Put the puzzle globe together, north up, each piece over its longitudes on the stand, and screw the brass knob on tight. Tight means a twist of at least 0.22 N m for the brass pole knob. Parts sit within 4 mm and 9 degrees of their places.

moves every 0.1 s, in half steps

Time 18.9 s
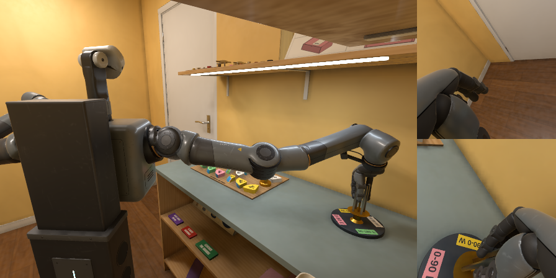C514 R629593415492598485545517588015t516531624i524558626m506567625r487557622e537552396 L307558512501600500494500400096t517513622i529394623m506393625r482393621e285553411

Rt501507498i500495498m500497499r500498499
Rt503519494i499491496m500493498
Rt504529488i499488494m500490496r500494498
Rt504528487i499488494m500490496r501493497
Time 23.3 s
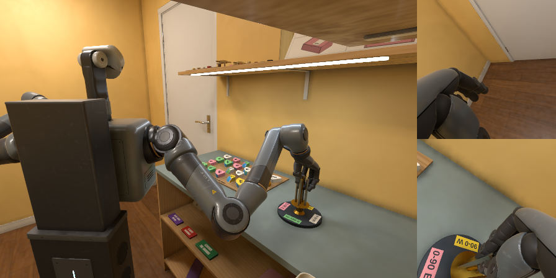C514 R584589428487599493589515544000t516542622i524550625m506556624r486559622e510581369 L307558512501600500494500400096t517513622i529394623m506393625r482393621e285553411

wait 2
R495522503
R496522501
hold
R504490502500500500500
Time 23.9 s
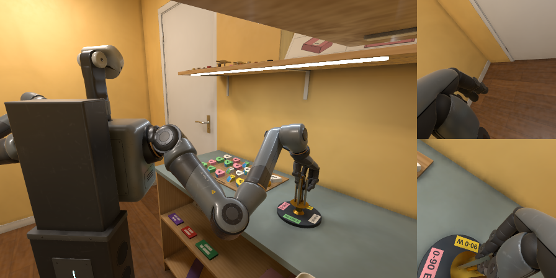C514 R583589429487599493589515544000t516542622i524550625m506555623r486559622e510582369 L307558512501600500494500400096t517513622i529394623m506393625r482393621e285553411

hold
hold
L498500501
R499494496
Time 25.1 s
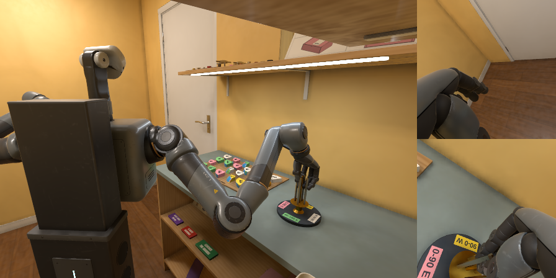C514 R584588429487599491589516543000t517542622i524550625m506555624r486558622e511581370 L308558512501600500494500400096t517513622i529394623m506393625r482393621e285552411

Ri499483492
Rt503524487i499484493m500495497
R496498498t500510494i500494497m500497498r500497499
Rt498496499i500504501m500499500r500501500
Rt498495499i500505501m500501500
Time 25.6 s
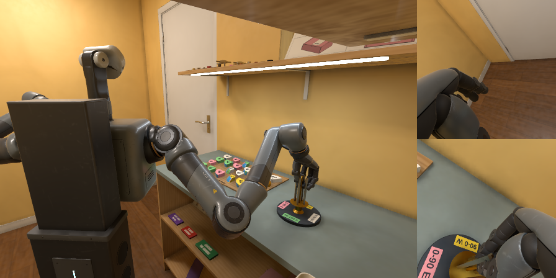C514 R583588430487599491589515543000t517540621i524551625m506556624r486559622e510581370 L307558513501600500494500400096t517513622i529394623m506393625r482393621e285552411

Rt498495499i501506501m500502500r500502500
Rt498495500i501506501m500502500r500502500
R499498496t498495501m500503500r500503499
Rt499488502i502518501m500510500r499507499
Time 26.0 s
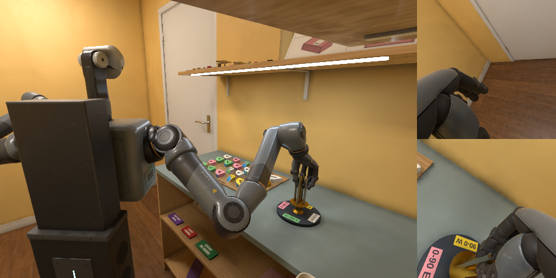C514 R583588430488599491589515543005t517536621i524555625m506559625r486562622e511581370 L307558512501600500494500400096t517513622i529394623m506393625r482393621e285552411

Rt499482503i502522499m500513499r499508498
Rt500475502i503527497m500519499r499513499
Rt500473501i503528496m500524499r499515500
Rt500485500i502517499m500522500r499514500
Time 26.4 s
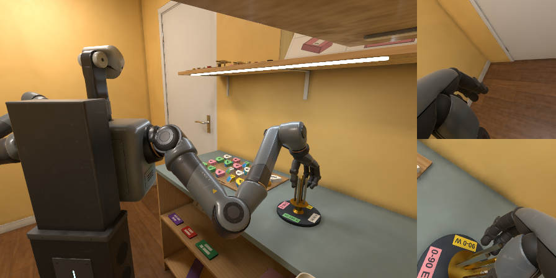C514 R584587429488599492589515543054t516511624i527584623m506579623r485576621e511581370 L307558512501600500494500400096t517513622i529394623m506393625r482393621e285552411

Rt500496500i500504502m500508501r499509500
R498502501t500503500i500496502m500498501
Ri499494501 L499500498
hold
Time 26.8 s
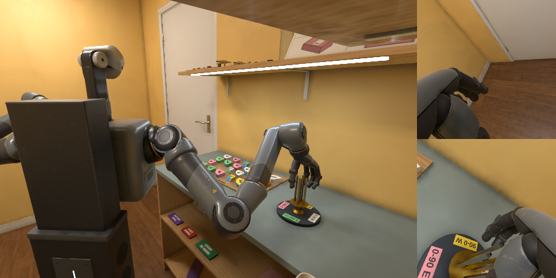C514 R583588429487599492589515543062t516507623i527587624m506586624r484585621e511581370 L307558512501600500494500400096t517513622i529394623m506393625r482393621e285553411

hold
hold
R496508498501498502500
R495510493502498506500 L501500502
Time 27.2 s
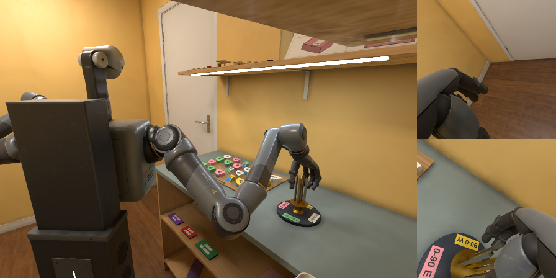C514 R583589429486599492588516544061t516508623i527585624m506585624r484585621e510582370 L307558512501600500494500400096t517513622i529394623m506393625r482393621e285553411

R497482495
R499448498
R500432500e529466500
R500432500e527450486
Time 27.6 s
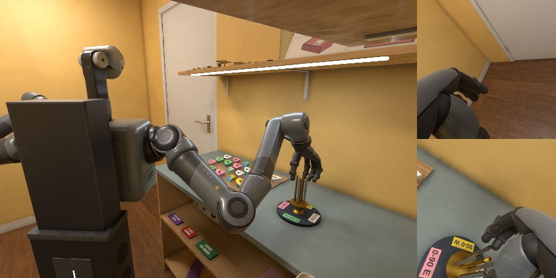C514 R583578429485599492588517544061t516508623i527585624m506585624r484585621e514578370 L307558512501600500494500400096t517513622i529394623m506393625r482393621e285553411

R500450500e519458489
R500468500
R500484500
hold
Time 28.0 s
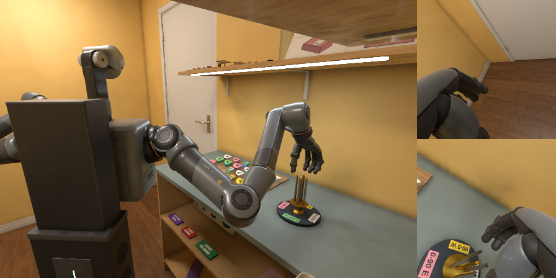C514 R583572429484598492588517544061t516508623i527585624m506585624r484585621e517572369 L307558512501600500494500400096t517513622i529394623m506393625r482393621e285552411

hold
hold
R496494505500498500500
R493488515500496500500
R481482535502488499500e511486502
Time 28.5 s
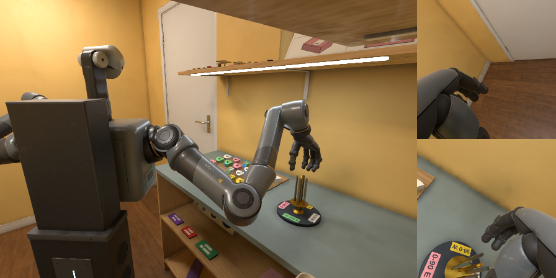C514 R581570431485599492587517546061t516508623i527585624m506585624r484585621e518571369 L307558512501600500494500400096t517513622i529394623m506393625r482393621e285552411

R465484558502478499500e511474495
R448488587503468498500e516478506
R437496606505460497500e522490521
R433504614505458497500
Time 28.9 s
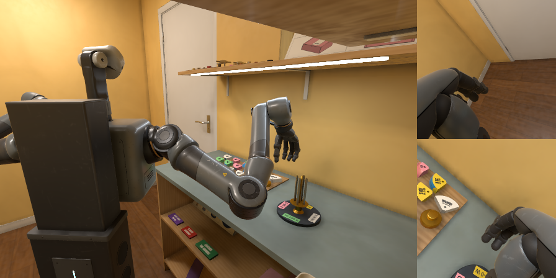C514 R569568451489599491572514568061t516508623i527585624m506585624r484585621e521567371 L307558512501600500494500400096t517513622i529394623m506393625r482393621e285553411

R431514615506458498500
R431522615507456500500
R433530614507456500500
R433534614507458500500
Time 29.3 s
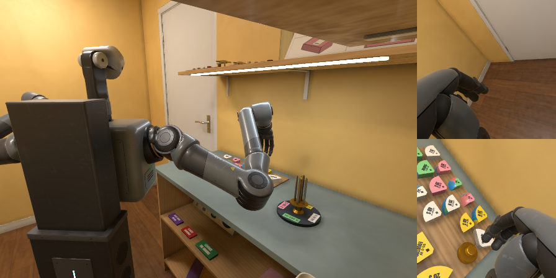C514 R554573476493599492546510588061t516508623i527585624m506585624r484585621e528567380 L307558512501600500494500400096t517513622i529394623m506393625r482393621e285553411

R433536614507458500500e527498557
R433538614507458500500
R434538616508458502500
R434538616508458502500
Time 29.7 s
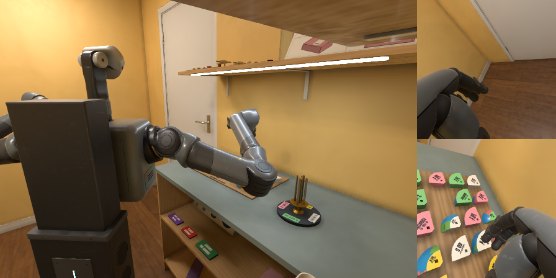C514 R539582502495600494516507598061t516508623i527585624m506585624r484585621e534564394 L307558512501600500494500400096t517513622i529394623m506393625r482393621e285553411

R434536616508456502500
R433536614507456503500
R434538616507458503500
R436538615509458503500
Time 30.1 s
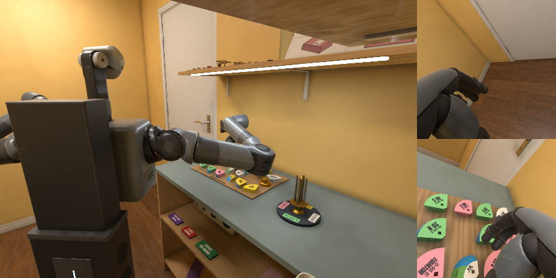C514 R525590527495600496483504598061t516508623i527585624m506585624r484585621e539557414 L307558512501600500494500400096t517513622i529394623m506393625r482393621e285553411

R437534614509460503500e486528614
R443532605508464504500
R449528591505468504500
R462520565504476502500
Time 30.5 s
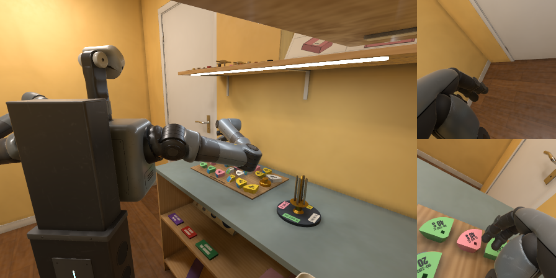C514 R512597548493600497458500591061t516508623i527585624m506585624r484585621e534564438 L307558513501600500494500400096t517513622i529394623m506393625r482393621e285552411

R476510539506484501500
R488504518
hold
R500500500500500500500
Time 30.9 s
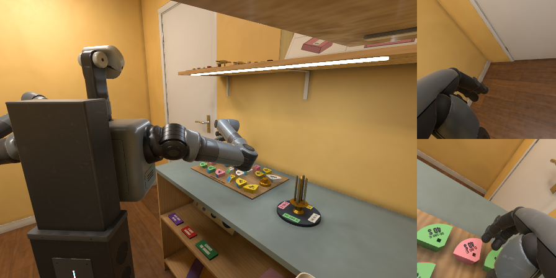C514 R510598551493600499453498588061t516508623i527585624m506585624r484585621e531565444 L307558512501600500494500400096t517513622i529394623m506393625r482393621e285552411

hold
hold
Rt500507500i501507500m500509500r499508500
Rt500523500i500503501m500517500r499513500
Rt500523500i500503501m500517499r499512500
